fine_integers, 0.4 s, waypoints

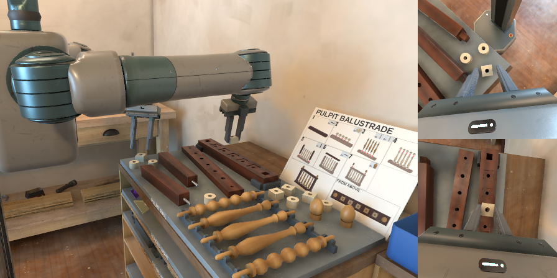R 713 116 129, 8 31 -95, 100 -8 6, 35. L 408 316 76, -23 -29 -93, -78 63 0, 54. Base. Camera 33 -869 497, 48 82 -30, 87 -50 3
71289,11634,12933,-21454,-20069,-4047,3519,40810,31622,7557,12029,-25136,2339,5370,0,0,0

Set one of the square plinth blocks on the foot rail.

71675,17670,9296,-20617,-20966,-4021,2201,40802,31637,7549,12031,-25130,2348,5370,2,-24,-4
